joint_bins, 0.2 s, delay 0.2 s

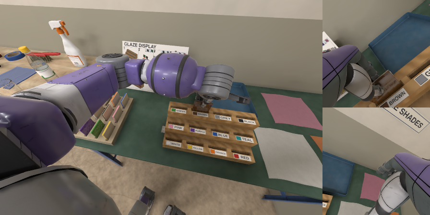R joints 132 52 -57 88 -102 108 -149, 502 -288 542, 0 0 -100, 100 0 0, 96, tips 15 -12 123, 21 106 124, 4 106 125, -13 107 122. L joints 95 25 -81 115 37 -99 90, 491 15 185, 3 -1 -100, -99 -15 -3, 2, tips 15 -37 124, 19 -55 125, 4 -53 125, -13 -51 122. Torso joints 463. Base. Head 28 52. Camera 138 35 543, 54 29 -79, 47 -88 0

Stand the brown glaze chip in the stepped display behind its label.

128 128 128 128 128 128 128 255 128 128 128 128 128 128 128 128 128 128 128 128 126 128 127 127 126 129 128 0 128 128 128 128 128 128 128 128 128 128 128 128 128 128 128 128 128 128
